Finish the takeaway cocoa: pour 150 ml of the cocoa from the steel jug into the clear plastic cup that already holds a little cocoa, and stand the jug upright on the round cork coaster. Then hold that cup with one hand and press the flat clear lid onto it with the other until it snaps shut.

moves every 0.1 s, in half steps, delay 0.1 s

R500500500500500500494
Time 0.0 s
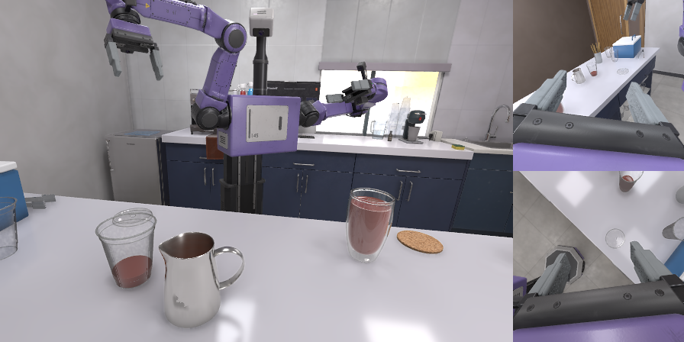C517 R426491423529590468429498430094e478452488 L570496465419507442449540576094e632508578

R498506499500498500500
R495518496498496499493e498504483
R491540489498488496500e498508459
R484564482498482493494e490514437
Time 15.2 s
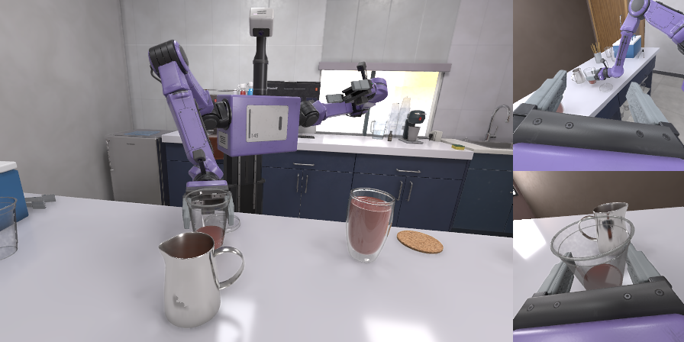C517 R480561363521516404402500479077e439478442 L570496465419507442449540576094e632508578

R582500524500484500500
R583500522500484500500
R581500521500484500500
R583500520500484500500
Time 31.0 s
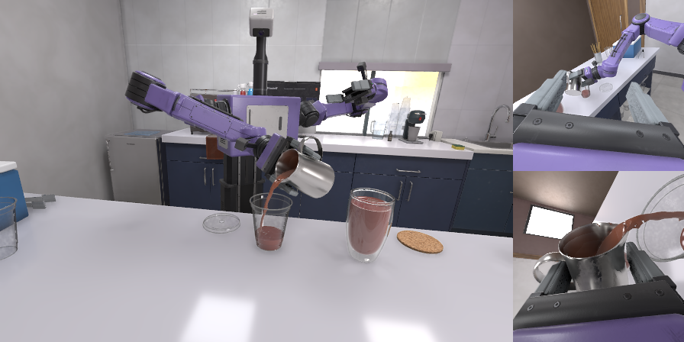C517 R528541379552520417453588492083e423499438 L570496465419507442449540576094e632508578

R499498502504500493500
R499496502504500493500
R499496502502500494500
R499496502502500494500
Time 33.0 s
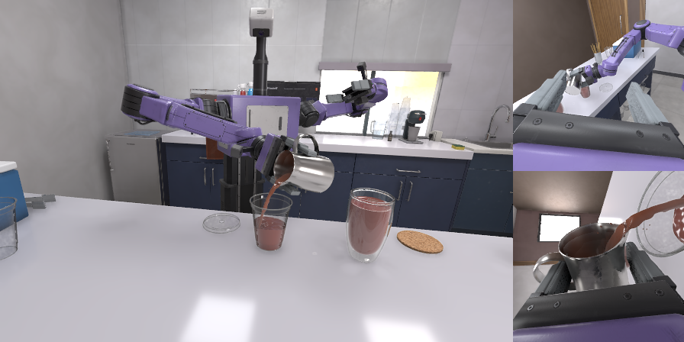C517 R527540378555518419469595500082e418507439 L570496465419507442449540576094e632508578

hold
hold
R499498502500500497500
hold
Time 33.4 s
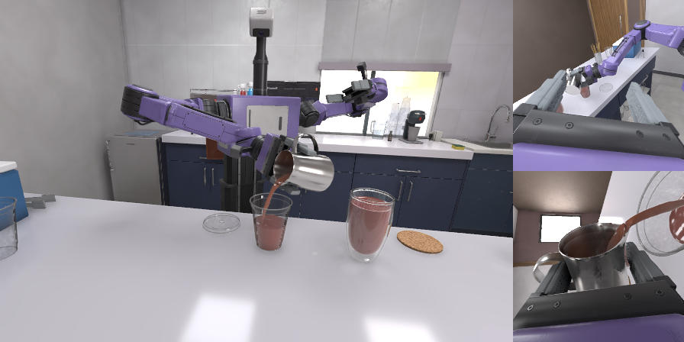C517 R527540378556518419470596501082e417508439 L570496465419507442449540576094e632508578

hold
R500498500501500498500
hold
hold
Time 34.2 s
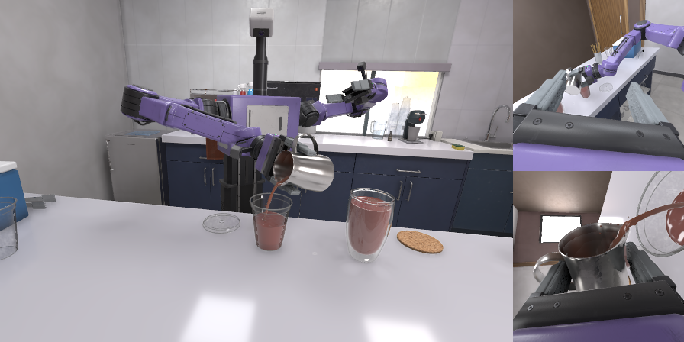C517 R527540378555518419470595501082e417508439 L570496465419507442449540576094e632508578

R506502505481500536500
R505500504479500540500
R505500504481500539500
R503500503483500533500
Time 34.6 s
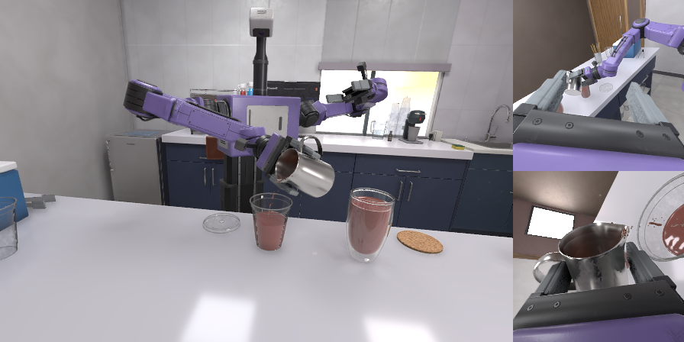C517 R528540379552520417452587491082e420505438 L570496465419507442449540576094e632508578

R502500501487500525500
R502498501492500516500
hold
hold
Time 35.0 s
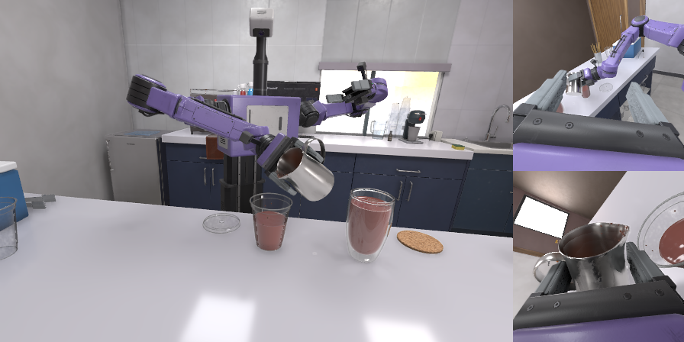C517 R529541379549522415440578485082e423501437 L570496465419507442449540576094e632508578

R499498502
hold
hold
hold
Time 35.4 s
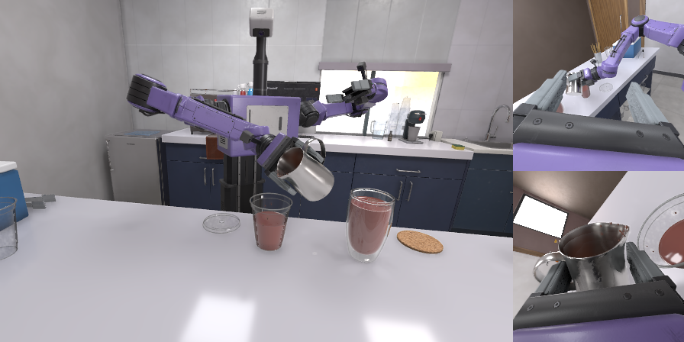C517 R529541379549522415439578485082e424501437 L570496465419507442449540576094e632508578

hold
R503496503497500503500
R508494506495498506500
R517492514493498512500
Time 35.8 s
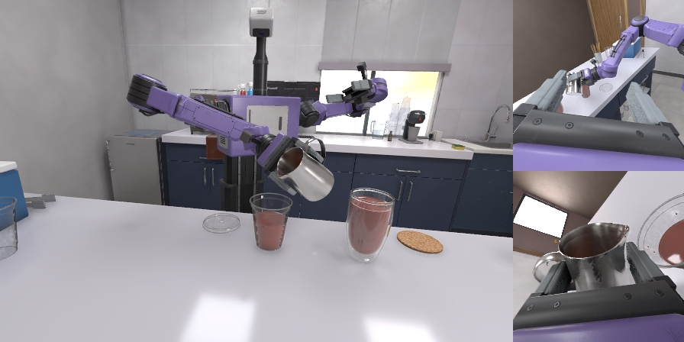C517 R529541379548522415439577485082e424501437 L570496465419507442449540576094e632508578

R525490521490496518500
R538488529487496525500
R550488534482494531500
R567490538479492535500
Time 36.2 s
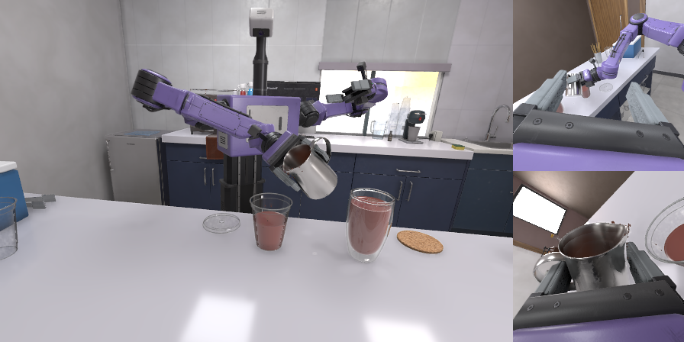C517 R533539382548522415431569479082e428498437 L570496465419507442449540576094e632508578

R580498541478490536500
R595506543478486536500
R605512543476484535500
R613520542476482535500
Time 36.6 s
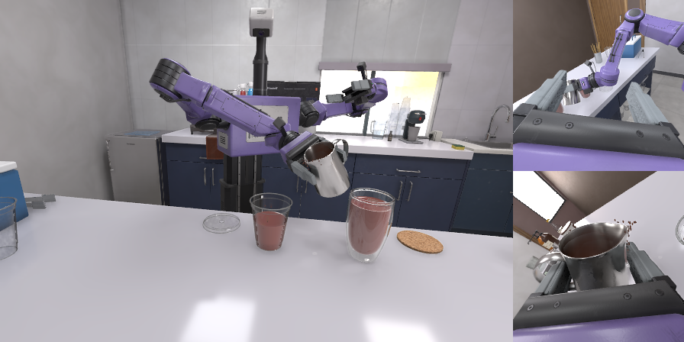C517 R546539388548521415420550467082e442491435 L570496465419507442449540576094e632508578

R619524539476482535500
R621526530477482533500
R621526518477482530500
R618530499480480527500
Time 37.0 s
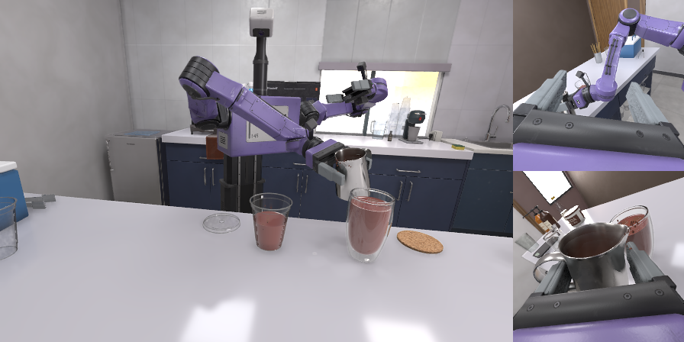C517 R565543394552520417416529454082e462490435 L570496465419507442449540576094e632508578

R616532482481480523500
R613536464483478520500
R608538452484478516500
R598540441486480514500
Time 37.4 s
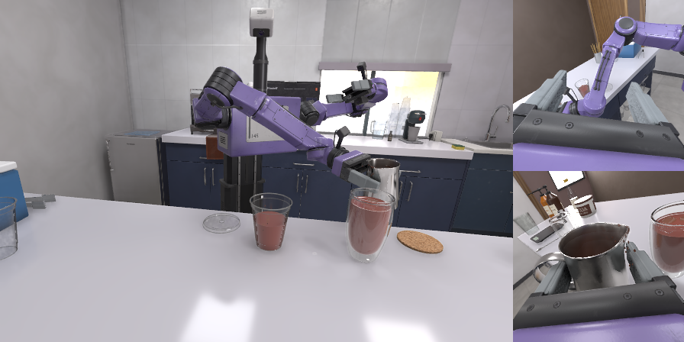C517 R585549391558518421419512443082e478496437 L570496465419507442449540576094e632508578

R585540438487482513500
R567540439489484509500
R550540446492488506500
R532538456496490505500
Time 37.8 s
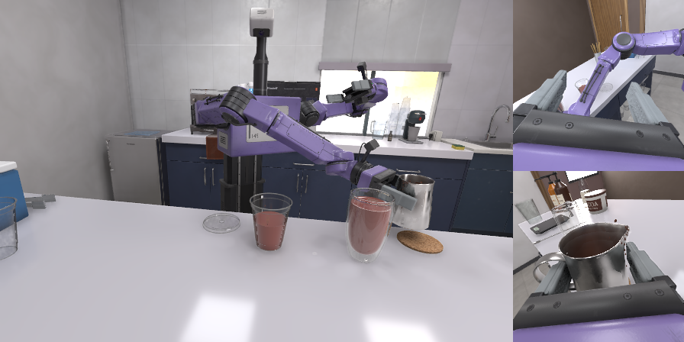C517 R599556381565517426424503435082e488508438 L570496465419507442449540576094e632508578

R518536469497494503500
R507530480
R501524490
R497516495
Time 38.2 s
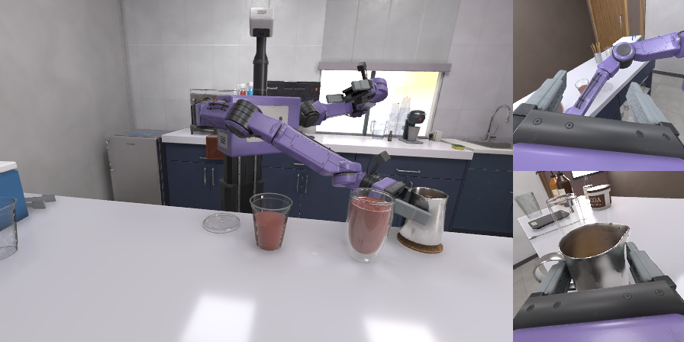C517 R603561376567517428427500432082e493517440 L570496465419507442449540576094e632508578

R497508500
R497504500
hold
hold
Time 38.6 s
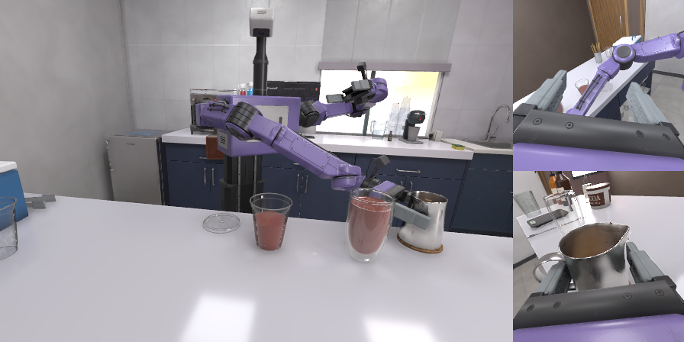C517 R602563376567517428427500432082e493518440 L570496465419507442449540576094e632508578

R500502500500500500512
hold
hold
hold
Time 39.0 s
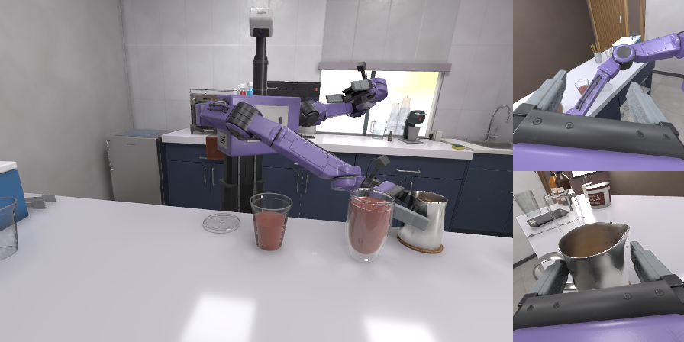C517 R602563376567517428427500432094e493519440 L570496465419507442449540576094e632508578

R497498500
R493498505
R487496513
R477494525e479470488
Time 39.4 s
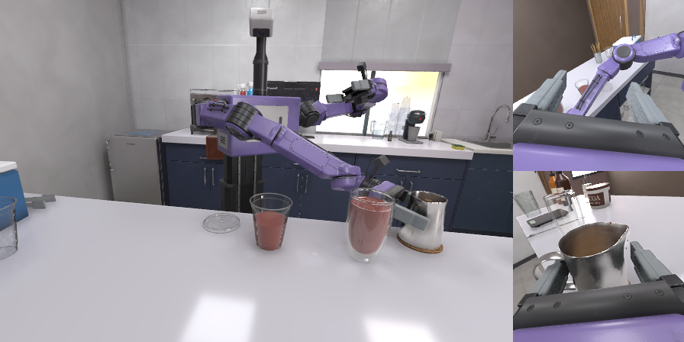C517 R602563376567517428427500432094e493518440 L570496465419507442449540576094e632508578

R466490534e469458484
R456488547e464448483
R447486555500500500490
R437486560502502501500
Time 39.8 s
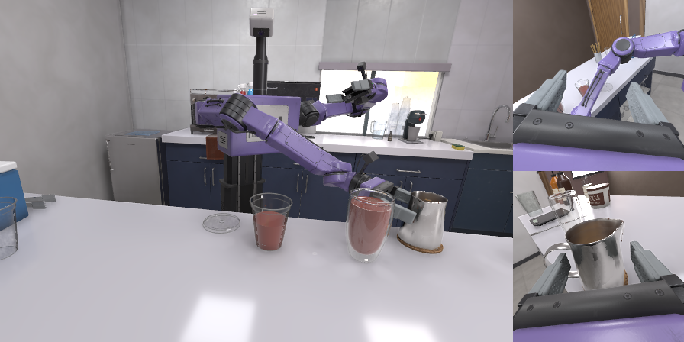C517 R597562382567517428427500432094e489513438 L570496465419507442449540576094e632508578

R426488558503504503480
R411490553508508506500
R395490551511512509490 L498500499500500500478
R379492545514516512500 L491506492503498500500
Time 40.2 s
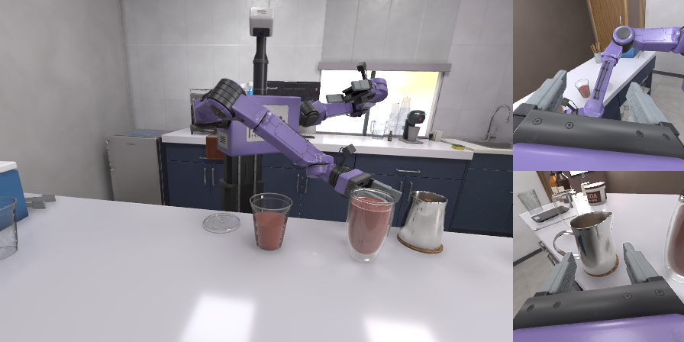C517 R585560391565520427425501434064e481503435 L570496465419507442449540576092e632508578

R368494543515520513491 L483516483506494499473
R362496541518522513500e421432507 L464532465510488501500
R359496541520524514496 L448548446516480500491
R357496534520524514500 L431564430520476501500
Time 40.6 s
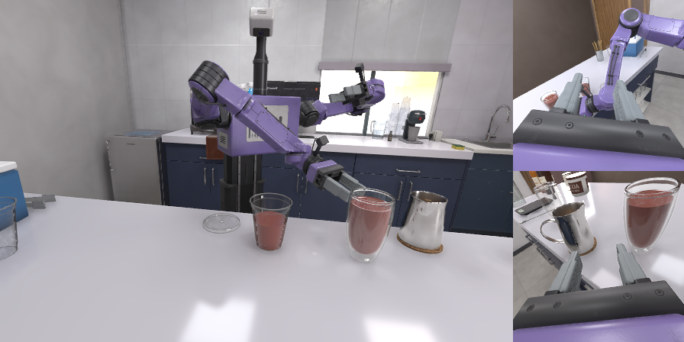C517 R564559399556530423419501441051e468492435 L567498462421509440446537576041e632506576

R355498527521526515495 L423574417524470499500
R352500515523526514500 L417582412526468501500
R351502506524528512495 L414584410526466501500
R351502498525530511500 L412586411524466502500
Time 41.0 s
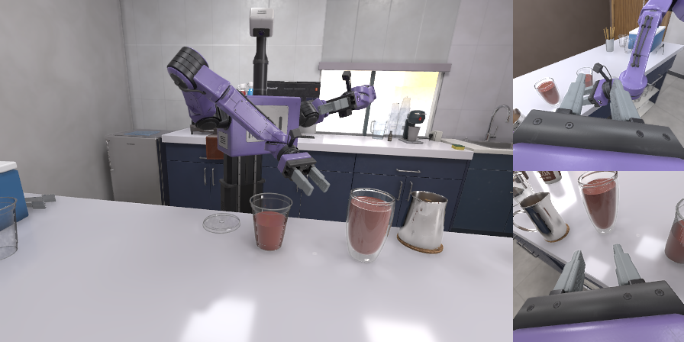C517 R541558403543543420412501453041e454484437 L555510449431517430435527571041e632495564

R350504492525532511500e386484530 L414584413523464504500
R350504489525532511500e384490536 L415584411522464502500
R350506489525532511500 L414584413522464502500
R350508489525532508500 L414584413520464504500e413468342
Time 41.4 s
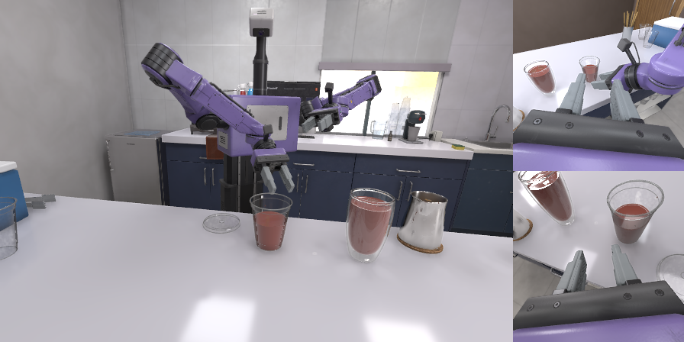C517 R517559402527556421405501468041e435481442 L541523435445526421422518560041e627487541

R350510487523532506500 L413584414519464505500
R350512487522532505500 L414582413519462505500
R355514486519530503500 L416578417516464506500
R384514489514524502500 L431564432515470504500
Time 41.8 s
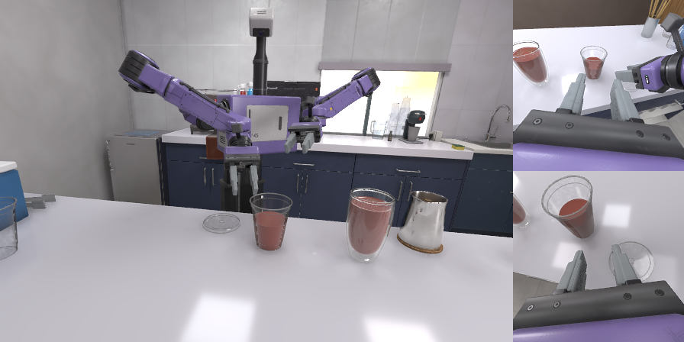C517 R493560400512566426401501485041e415485450 L527537420460534415411510545041e612483517

R416512492510518501500 L450548453510478503500
R441508495506512502500 L467532467506484502500
R453504494506512502500e457554524 L476526472503486503500
R459502497506510502500e446616520 L478524474503486503500
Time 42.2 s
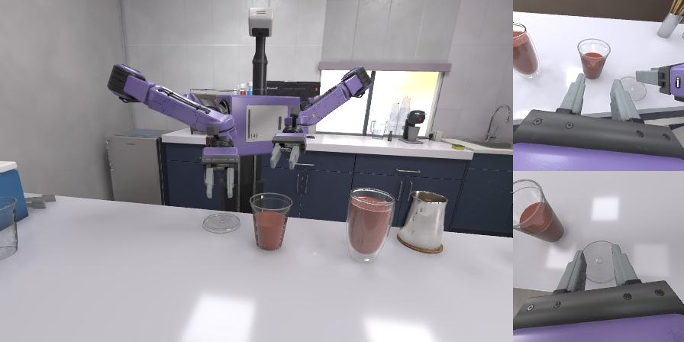C517 R478562399504570429400501496041e400494459 L519545412472538412406506533041e596485501

R458504494504510501500e440694525 L475524474504488501500
R447512495507510501500e454744540 L461534462506484502500
R423522493508514499500e469722565 L447552445510476503500
R409530494510518501500e483656574 L436568433510470506500
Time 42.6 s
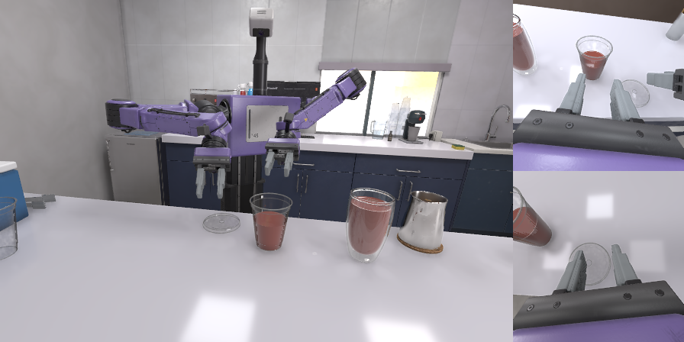C517 R472562398501572431400501500041e392518462 L514549407477540411404504527041e590486498

R410538495509518502500e484590572 L437578432509470505500
R433536496 L447578442507476504500
R460532498 L463574454e434578466
R483522499 L481562466502492501500e465574476
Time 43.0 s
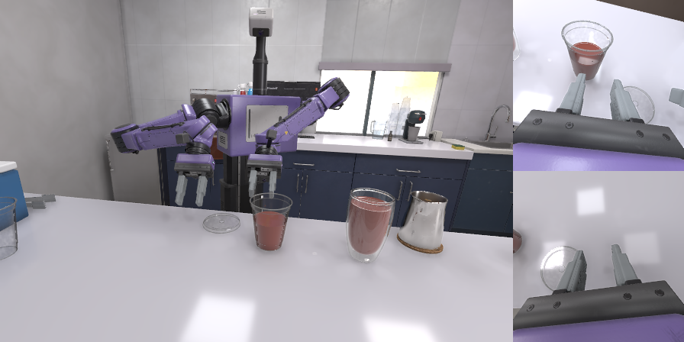C517 R459568397496576435400501508041e390539473 L505562397490545411401501511041e573496488

R496512499499502502500 L494546479502496501500e492562485
R500504500 L499530489e499542492
Le504526495
hold
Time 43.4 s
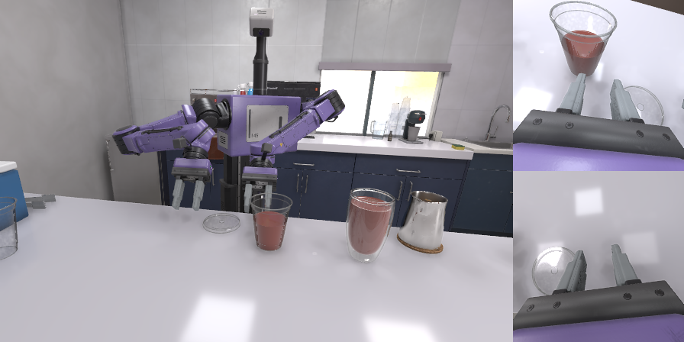C517 R457571397494575435400500509041e389541476 L503569393492546411400500509041e568506485

hold
hold
hold
hold
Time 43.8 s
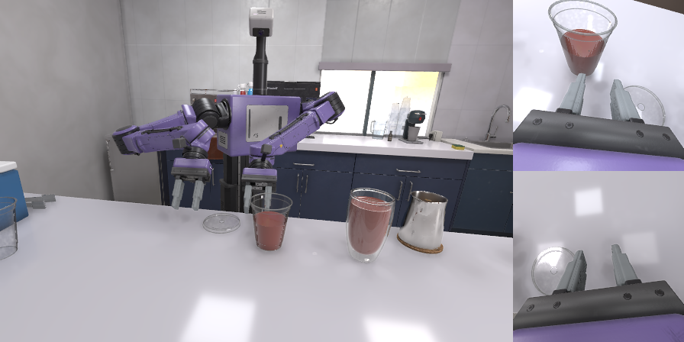C517 R457570397494575434400500509041e389541476 L503569393492546411400500509041e569508485

R502504501 L500504500
R502510501 L500510500e504516498
R503522500 L498522499e504534495
R504532498 L497532500
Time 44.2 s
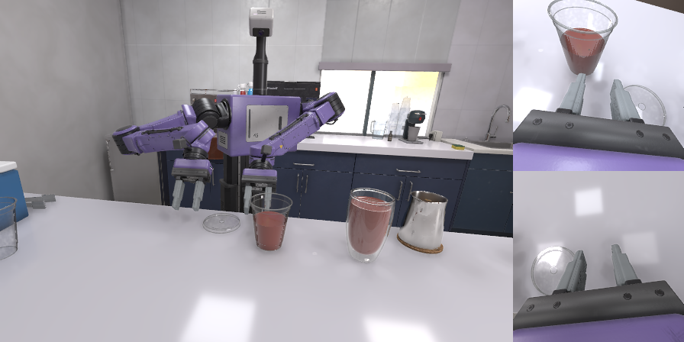C517 R457571397494575434400500509041e389541476 L503570393492546411400500509041e569508485

R506536499 L494536501
R508534499 L493534502
R510524501 L490524502
R511514499 L487514503e496522499
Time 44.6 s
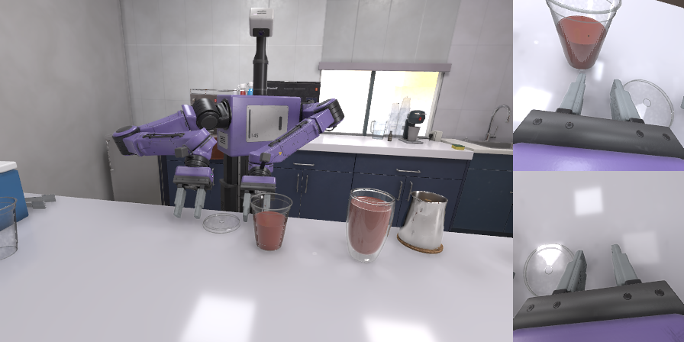C517 R458577397494575434400500509041e389542475 L502576393492546411400500509041e569514484

R514506499 L486506501e500524500
R516502500 L486502501e500522500
R513500500
R510500501 L492500501
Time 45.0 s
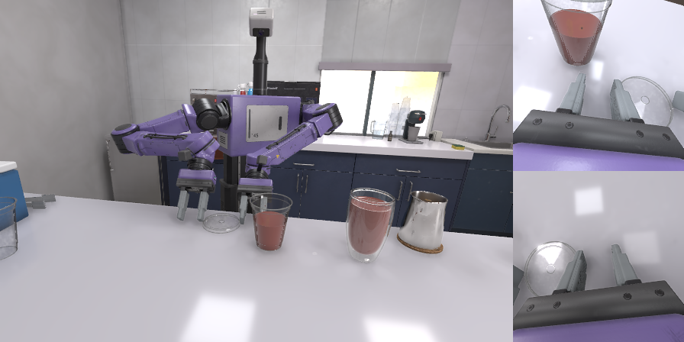C517 R460578396494575434400500509041e390540473 L500577393492546411400500509040e568517484

hold
hold
L492500504
hold
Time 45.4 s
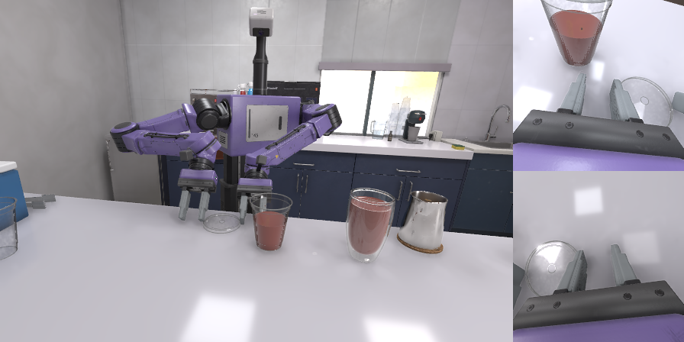C517 R461578397494575434400500509040e390538471 L500577393493545411400500508039e567518484

R503500500
hold
hold
R502494501 L491496505
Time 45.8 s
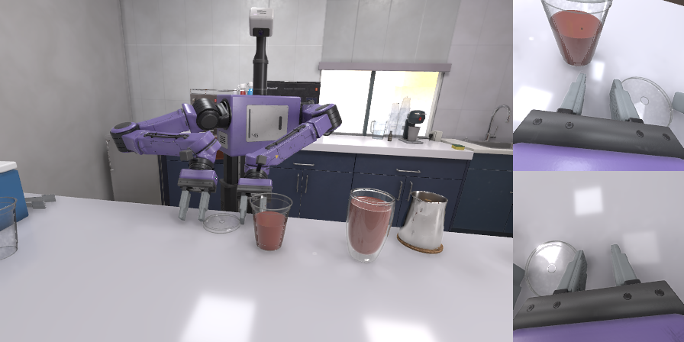C517 R461578397494575434400500509040e390538471 L500577393493545411400501508039e567518484

R502488501 L489488507
R499474504 L486474507
R498462506 L485462508
R496446507 L484446510
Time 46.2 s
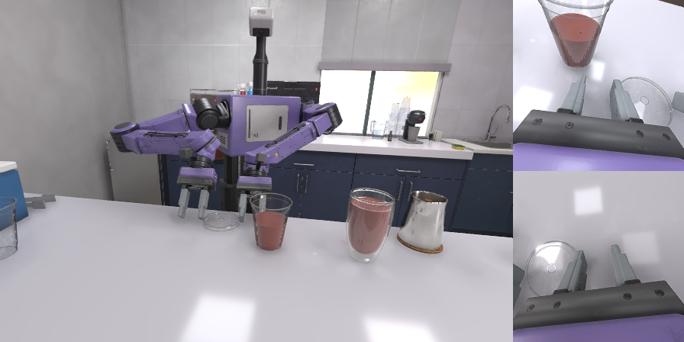C517 R460576397494575435400500509040e390538472 L500575393494545411400501508039e567517484

R495436506 L483436512
R496426505 L485426508
R499420504 L486422507
R500418503 L489418507
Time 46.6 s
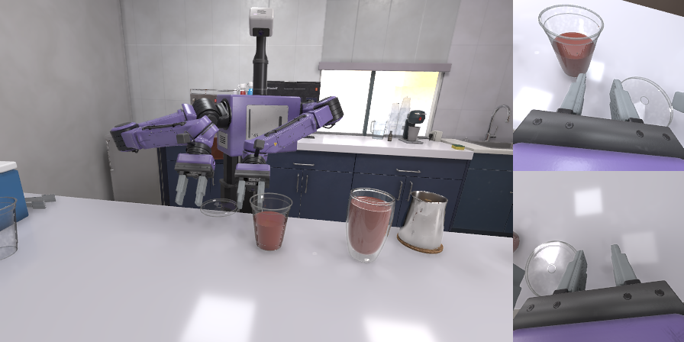C517 R459566398494575435400500509040e389538473 L498565394494545411400501508039e568511485

R502418501e500462482 L491420505
R506422499 L495422503
R509428495 L498430499
R519440487500498500500 L508440494
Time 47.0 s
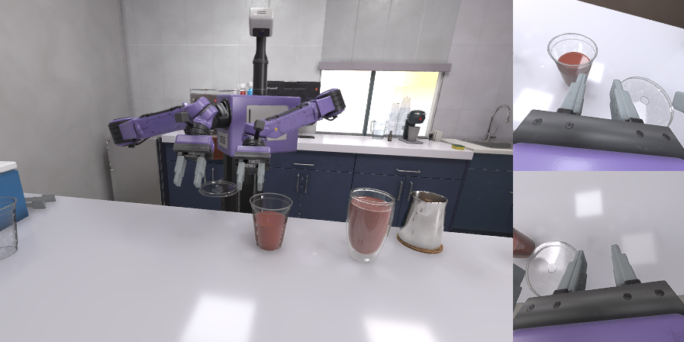C517 R459553398494575435400500509040e389533470 L498552394494545411400501508039e570505486

R527450481 L516450487500500503500
R536460473500496500500 L524460481
R541470469500496497500 L530470476499498502500
R547478466500494497500 L536478473500498500500
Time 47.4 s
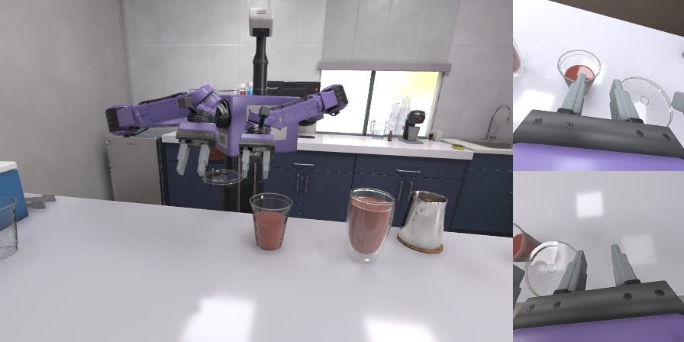C517 R463546395494576435400499508040e391523465 L502545392494545411400500507039e572501487

R550486461500494497500 L540486471500498500500
R553492458498494499500e536422463 L543492471502498501500
R554496457498494499500 L544498469500496503500
R557500457498492499500 L547500469500496503500
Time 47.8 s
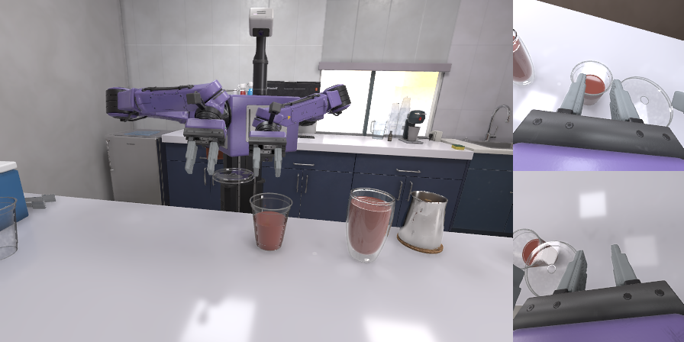C517 R470544389495576435400499506040e395509459 L509542386497545411400501504039e575501487

R557500457500492497500 L545502468500496500500
R557500457500492497500 L545500468500496500500
R559500458500492497500 L545502468500496500500
R559500458498492499500 L545500468499496502500
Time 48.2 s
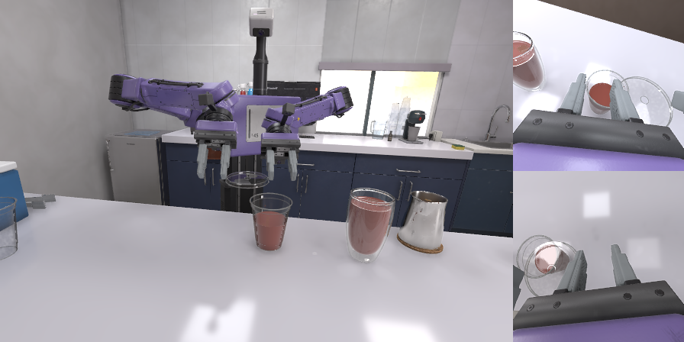C517 R478544382498576435400499502040e402500453 L517543381500545411400501501039e577502487

R557500459498492499500 L545502468500496503500
R552502463 L540504471500496503500
R545506468500494497500 L535508474
R536512475 L524514484500498500500
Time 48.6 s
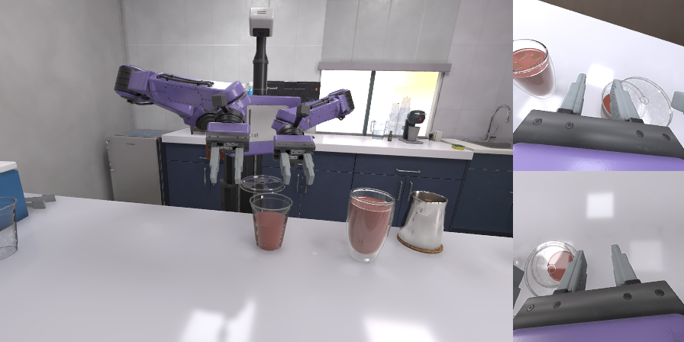C517 R486544375500576435400499499040e410495448 L526543375502545411400500497039e578504487

R528516482 L515518489
R519520490498496499500 L506520492
R512520495 L501520496
R510516498 L497516497
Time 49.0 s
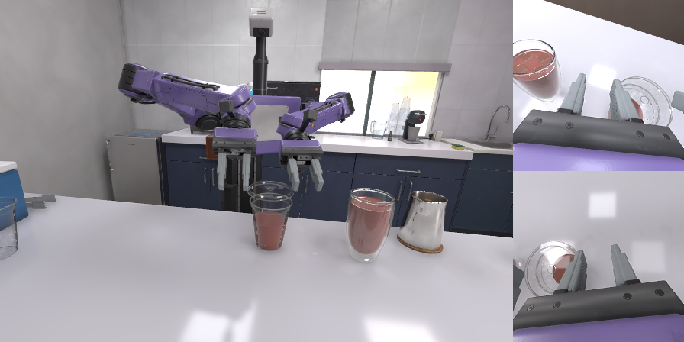C517 R490547372501576435400499497040e415494445 L529546373504545411400501496039e579507487

R507512498 L494512501
hold
hold
hold
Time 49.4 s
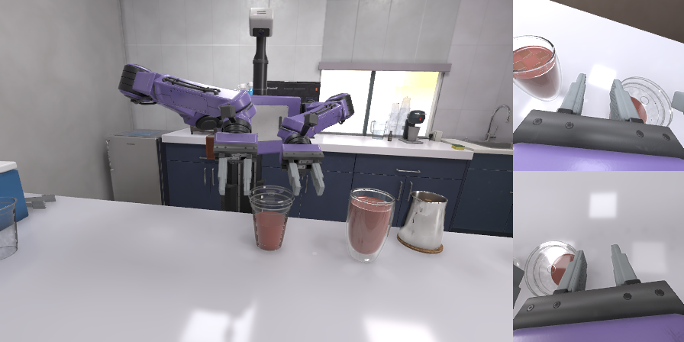C517 R490549372501576435400499497040e415494444 L530548373504545411400501496040e579508487

R504498501
hold
L493500502
hold
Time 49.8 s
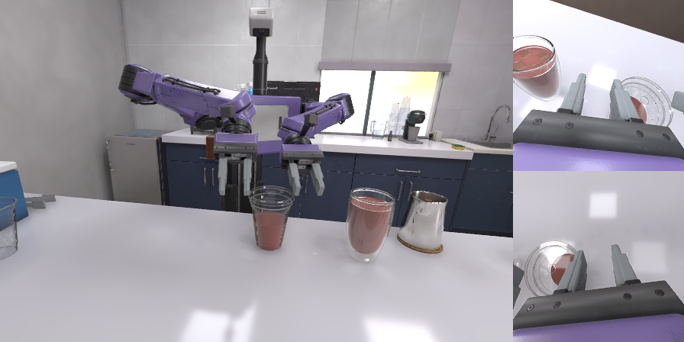C517 R490549372501576434400499497040e415494444 L530548373504545411400501496040e579508487

R504500501 L493502502
R504502501 L492504504
R504506501 L492506504
R504510501 L492508504
